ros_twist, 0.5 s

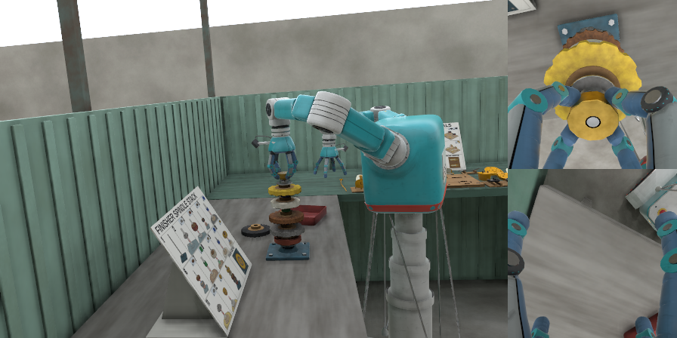R 393 -351 915, 1 0 -100, 1 100 0, 126, tips 0 -73 123, 73 0 123, 0 72 123, -72 0 123. L 342 357 1048, -1 -1 -100, 79 -61 0, 32, tips 0 24 122, 23 0 122, 0 -22 122, -23 0 123. Base. Camera -199 1695 1324, 43 -89 -17, -90 -42 -7

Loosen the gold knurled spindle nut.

right_twist: {linear: {x: 0.000, y: 0.000, z: 0.000}, angular: {x: 0.00, y: 0.00, z: 0.00}}
right_gripper: {position: 0.126}
right_thumb: {thumb_x: 0.000, thumb_y: 0.000, thumb_z: 0.000}
right_index: {index_x: 0.000, index_y: 0.000, index_z: 0.000}
right_middle: {middle_x: 0.000, middle_y: 0.000, middle_z: 0.000}
right_ring: {ring_x: 0.000, ring_y: 0.000, ring_z: 0.000}
left_twist: {linear: {x: 0.000, y: 0.000, z: 0.003}, angular: {x: 0.01, y: 0.01, z: 2.21}}
left_gripper: {position: 0.018}
left_thumb: {thumb_x: 0.000, thumb_y: 0.000, thumb_z: 0.000}
left_index: {index_x: 0.000, index_y: -0.002, index_z: -0.002}
left_middle: {middle_x: 0.000, middle_y: 0.002, middle_z: -0.002}
left_ring: {ring_x: 0.000, ring_y: -0.002, ring_z: 0.000}
cmd_vel: {linear: {x: 0.000, y: 0.000}, angular: {z: 0.000}}
